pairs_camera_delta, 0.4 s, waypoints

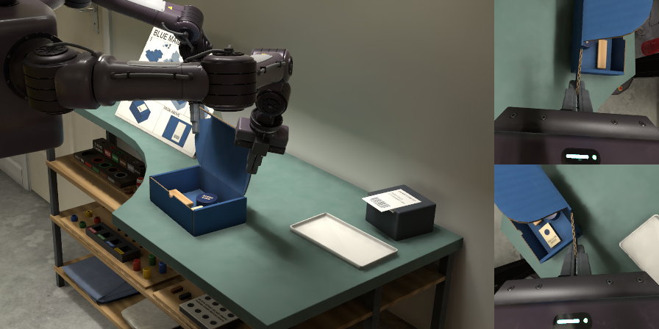R 11 6 1847, -21 71 67, 98 18 10, 2. L -125 -90 2085, 4 100 -9, -83 -1 -56, 2. Base. Camera 901, 3 -92 -40

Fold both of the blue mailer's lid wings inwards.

R: position x=+0 y=-3 z=+12 rotation rx=-2.0 ry=+17.3 rz=+3.4 grip=-2 | L: position x=+0 y=-1 z=-7 rotation rx=+6.3 ry=-24.1 rz=-9.2 grip=-2 | base forward=+0 left=+0 turn_left=+0.0
